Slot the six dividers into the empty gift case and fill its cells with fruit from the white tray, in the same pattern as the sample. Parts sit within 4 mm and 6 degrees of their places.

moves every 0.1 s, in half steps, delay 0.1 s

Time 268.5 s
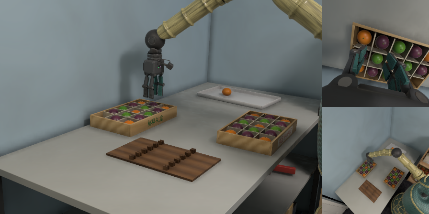C516 R494608681499600500443499418055e591487648

R572500581
R572500581
R572500581
R573498579500502500500
R573500579
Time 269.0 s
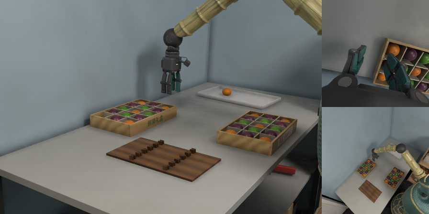C516 R514608703500600500442500418058e603482660

R572498581501502498500
R574498582
R573498579500502500500e552500549
R573500579500502500500e554502550
R572500581e550504544
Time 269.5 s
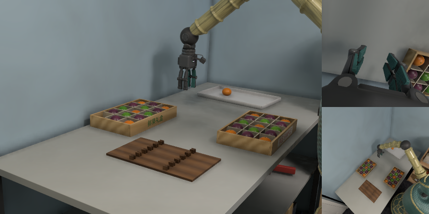C516 R533608725500600500441500419058e617481673

R572500581501502498500e547506540
R573498579
R573498579
R572500581500502500503
R570500580
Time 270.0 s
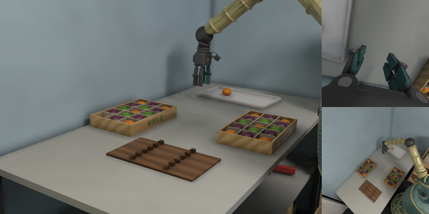C516 R553608747500600500440500420058e630483684

R573500579
R572498576503502499500
R570498577
R565498573
R563500568e542524533
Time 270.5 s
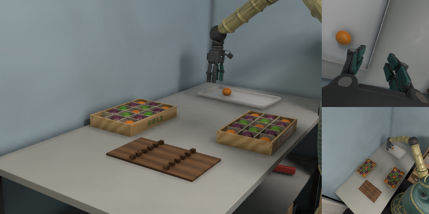C516 R572608768500600500439500421061e643487694

R557502562500502500500
R550504553
R541506544
R532510535
R524514525
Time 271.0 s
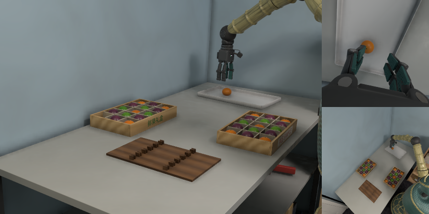C516 R587609785499600499438499422061e652494702

R516518517
R509514509
R504508502
R501502498
R499500497
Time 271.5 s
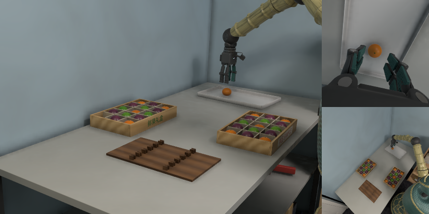C516 R591613789500600500438499422061e653497704

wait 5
R499498497
hold
hold
hold
R500506500
R502518501
R502532501
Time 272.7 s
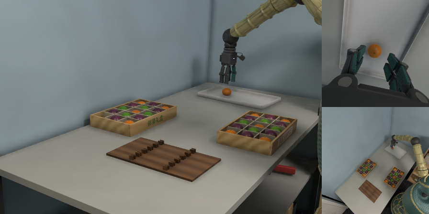C516 R591614789500600500438500422061e653498704

R502542501
R502542501
R500534500
R498520499
R499510497
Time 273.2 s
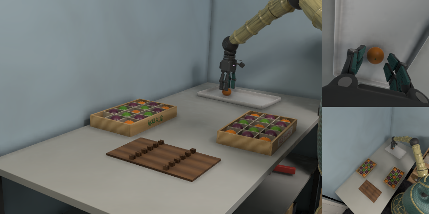C516 R591624790500600500438500422061e651503707

hold
R501500498
hold
hold
R499498497500500500482
hold
